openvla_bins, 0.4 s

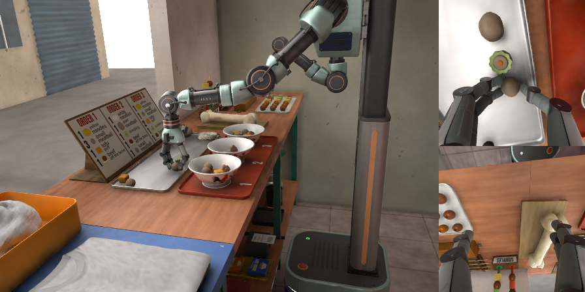R 247 -271 1879, -18 90 40, -33 33 -88, 126, tips 0 -75 146, 12 74 147, -12 74 147. L -158 70 1375, 5 94 33, 83 15 -54, 26, tips 0 22 145, 12 -22 146, -12 -21 147. Base. Camera 1380, -5 -94 -33

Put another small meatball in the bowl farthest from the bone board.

128 128 128 128 128 128 255 128 128 128 128 128 128 128 128 128 128 129 128 128 128 128 18 128 128 128 128 128 128 128 127 128 128 128 128
